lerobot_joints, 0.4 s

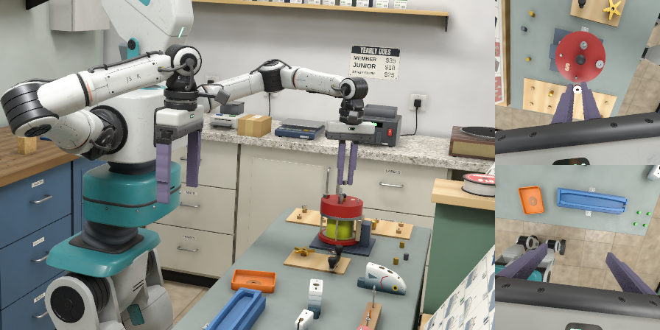R joints -23 109 54 118 120 -106 45, 320 -340 271, 0 0 -100, 0 -100 0, 128. L joints 114 42 -113 76 -71 89 142, 542 305 170, -1 0 -100, -93 -38 0, 17. Torso joints 370. Base. Camera 877 -1585 654, -31 92 -23, 94 33 5
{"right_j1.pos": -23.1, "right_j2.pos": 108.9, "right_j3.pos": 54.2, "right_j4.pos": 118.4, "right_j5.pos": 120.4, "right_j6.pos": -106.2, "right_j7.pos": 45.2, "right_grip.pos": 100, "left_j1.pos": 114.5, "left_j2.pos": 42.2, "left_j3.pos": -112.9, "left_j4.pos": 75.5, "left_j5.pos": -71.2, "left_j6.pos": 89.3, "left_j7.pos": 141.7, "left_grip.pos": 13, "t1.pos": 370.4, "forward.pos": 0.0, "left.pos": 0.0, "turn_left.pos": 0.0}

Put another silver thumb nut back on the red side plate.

{"right_j1.pos": -23.1, "right_j2.pos": 108.9, "right_j3.pos": 54.2, "right_j4.pos": 118.4, "right_j5.pos": 120.4, "right_j6.pos": -106.2, "right_j7.pos": 45.2, "right_grip.pos": 100, "left_j1.pos": 112.9, "left_j2.pos": 40.4, "left_j3.pos": -113.1, "left_j4.pos": 75.2, "left_j5.pos": -71.3, "left_j6.pos": 87.3, "left_j7.pos": 148.4, "left_grip.pos": 7, "t1.pos": 370.4, "forward.pos": 0.1, "left.pos": 0.0, "turn_left.pos": 0.0}
